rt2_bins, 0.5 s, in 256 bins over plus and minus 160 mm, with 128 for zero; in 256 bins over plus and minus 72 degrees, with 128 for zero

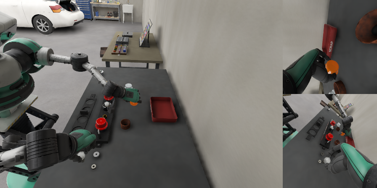R 517 -332 142, 1 0 -100, 15 99 1, 15, tips 15 31 124, 24 64 125, 6 60 125, -10 43 55, -22 42 50. L 689 71 54, 10 66 -75, -99 15 0, 28, tips 15 -16 124, 16 -75 125, 7 -44 65, -10 -40 58, -21 -40 52. Base. Camera 690 -605 596, 5 81 -58, 100 -2 5

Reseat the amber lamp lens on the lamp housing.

0 128 128 128 128 128 128 255 128 128 128 128 128 128 128 128 128 128 128 128 128 128 128 128 125 132 93 133 127 221 128 128 128 128 128 128 128 127 127 127 127 127 127 127 127 128 128 128
